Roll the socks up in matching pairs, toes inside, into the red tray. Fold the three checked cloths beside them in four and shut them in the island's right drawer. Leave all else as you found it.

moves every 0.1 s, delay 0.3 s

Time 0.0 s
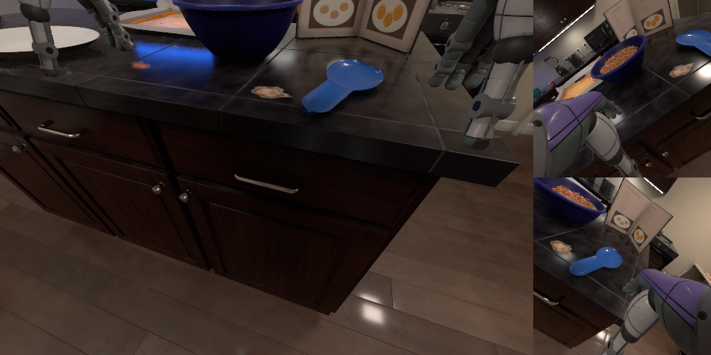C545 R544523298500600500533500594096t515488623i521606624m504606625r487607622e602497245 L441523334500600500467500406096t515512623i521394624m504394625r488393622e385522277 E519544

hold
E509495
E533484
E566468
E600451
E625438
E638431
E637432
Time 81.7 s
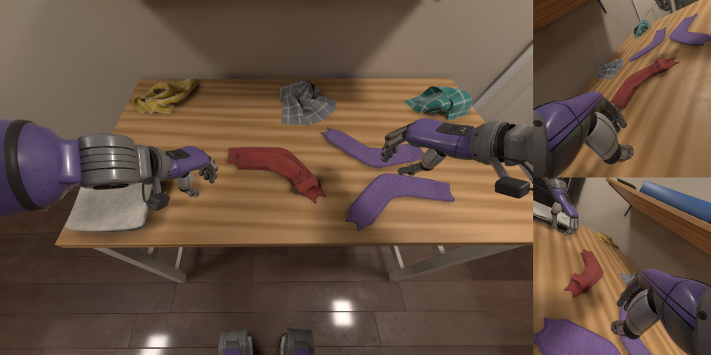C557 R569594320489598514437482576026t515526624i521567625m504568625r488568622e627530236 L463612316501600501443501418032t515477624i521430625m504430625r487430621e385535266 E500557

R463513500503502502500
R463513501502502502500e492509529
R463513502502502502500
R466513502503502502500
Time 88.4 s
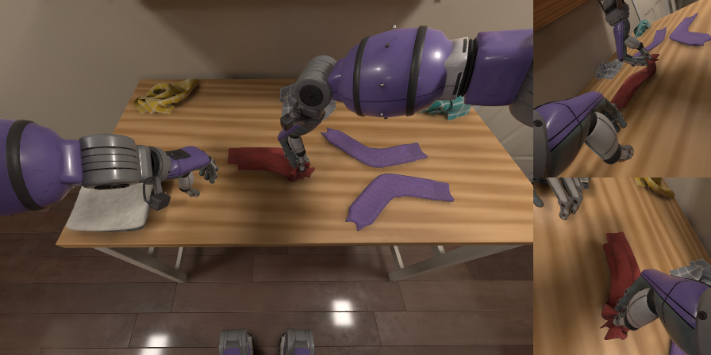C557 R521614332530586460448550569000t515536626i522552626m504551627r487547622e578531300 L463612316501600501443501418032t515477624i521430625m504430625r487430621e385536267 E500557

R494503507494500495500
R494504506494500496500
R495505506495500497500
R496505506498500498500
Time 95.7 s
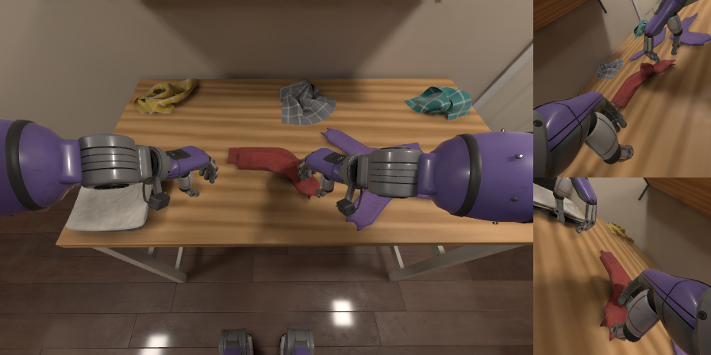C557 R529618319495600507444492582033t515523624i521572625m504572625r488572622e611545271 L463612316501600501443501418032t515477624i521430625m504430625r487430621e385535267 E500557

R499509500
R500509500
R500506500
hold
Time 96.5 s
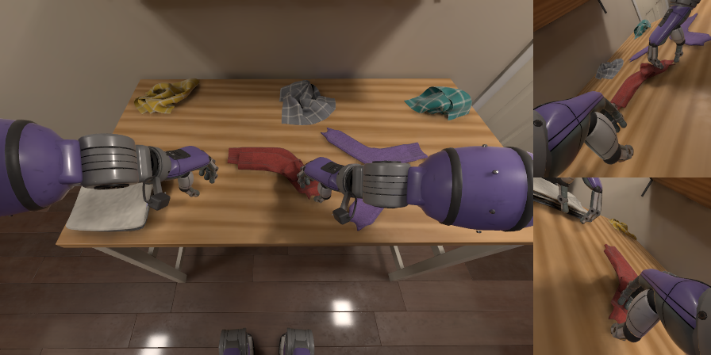C557 R529623319495600507443492582034t515522624i521571625m504571625r488572622e610548271 L463612316501600501443501418032t515477624i521430625m504430625r487430621e385535267 E500557

R500503502i500496500m500495500r500495500
R499503502t501505500i500496500m500495500r500495500
R499503502i500496500m500495500r500495500
R499503502t501505500i500496500m500495500r500495500
Rt501506500i500496500m500495500r500495500
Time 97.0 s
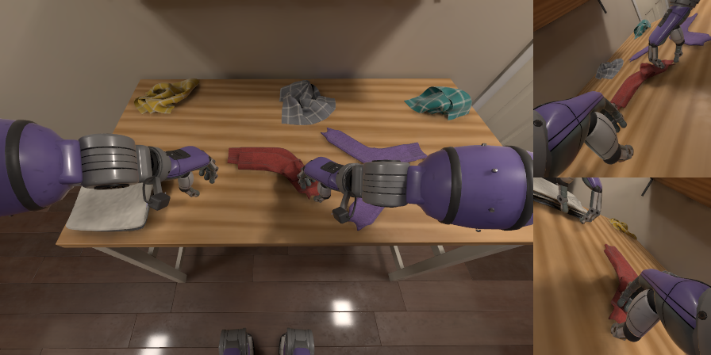C557 R529623319495600507443492582028t514523624i521567625m504566625r488567622e610548272 L463612316501600501443501418032t515477624i521430625m504430625r487430621e385535267 E500557

R500503502t501506500i500496500m500495500r500495500
R499504503t501507500i500496500m500495500r500495500
Rt501508499i500496500m500495500r500494500
R499504502t500508499i500496500m500495500r500494500 L500500501
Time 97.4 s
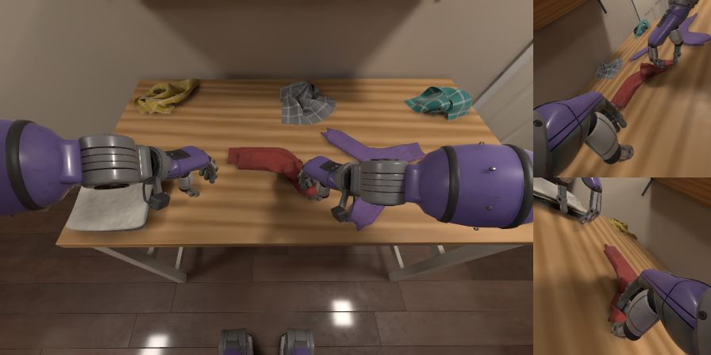C557 R528623320496600507443492582021t514524625i521561625m504559625r488560622e610548272 L463612316501600501443501418032t515477624i521430625m504430625r487430621e385535267 E500557

Rt500509499i500495500m500495500r500494500
Rt500507500i500495500m500495500r500494500
R500503501t500506500i500495500m500495500r500495500
Rt500507500i500495500m500496500
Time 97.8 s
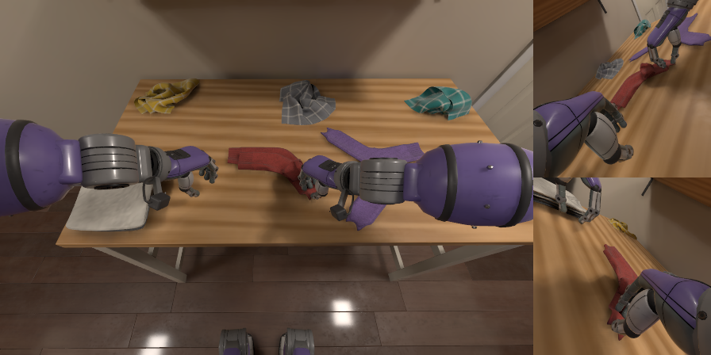C557 R528623320496600507443492582009t515530625i521556625m504553625r487553622e609548273 L463612316501600501443501418032t515477624i521430625m504430625r487430621e385535267 E500557

Rt501508499i500495499
Rt500508499i500495498
Rt500509499i500497499
hold
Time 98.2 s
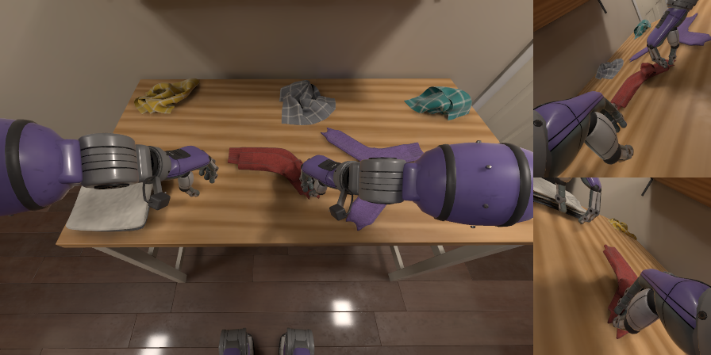C557 R528623321495600507443492582000t515535625i521551626m504547626r487547622e609548273 L463612316501600501443501418032t515477624i521430625m504430625r487430621e385535267 E500557

Rt501510499
Rt501507498i500499499
R501503501t501512496i500496498m500497498
R500500502498500499500t502516495i499493498m501496498
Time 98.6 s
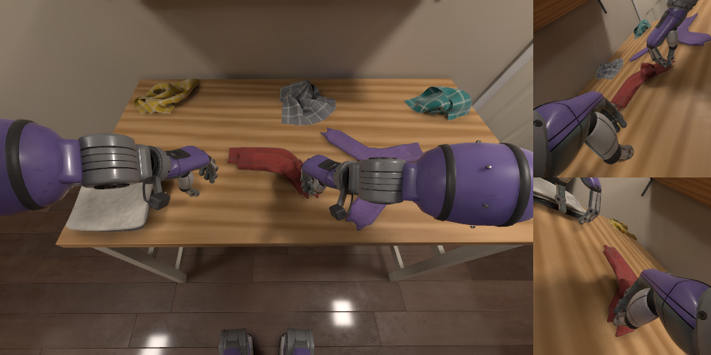C557 R528623321495600507443491582000t514537626i521550625m504547626r487547622e609548273 L463612316501600501443501418032t515477624i521430625m504430625r487430621e385535267 E500557

R499495502496500498500t502516494i499491497m501496498
R498490503495500497500e495486512
R498488502495500496500
R497488505493500495500
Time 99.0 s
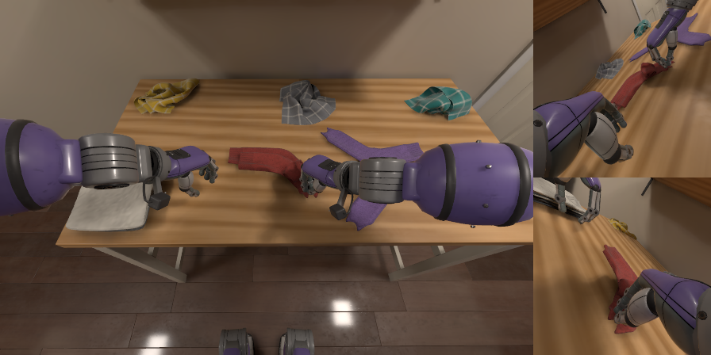C557 R528623321496600505443494582000t515544625i521550625m504546625r487547622e608547274 L463612316501600501443501418032t515477624i521430625m504430625r487430621e385535267 E500557

R495489507491500494500
R495489509490500493500
R495490508490500492500
R494489508490500493500t501500500i499499499m500504500r500504500
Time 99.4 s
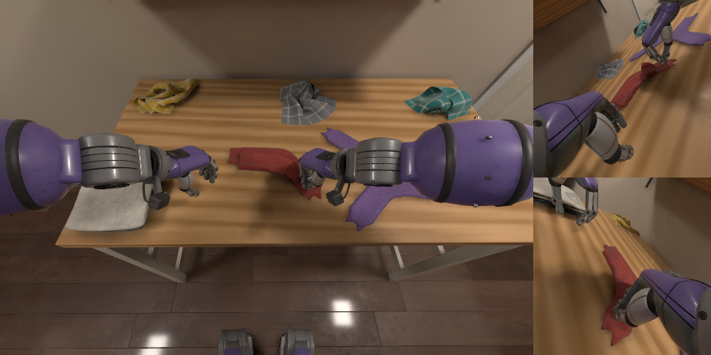C557 R527618322502600496443504582000t515544624i522551626m504546625r487547622e605541280 L463612316500600501443501418032t515477624i521430625m504430625r487430621e385535267 E500557

R494490508490500493500
R493492510490500493500t500501500i499498499
R492495512490500493500t500503499i499496499m500501500
R491496513490500493500
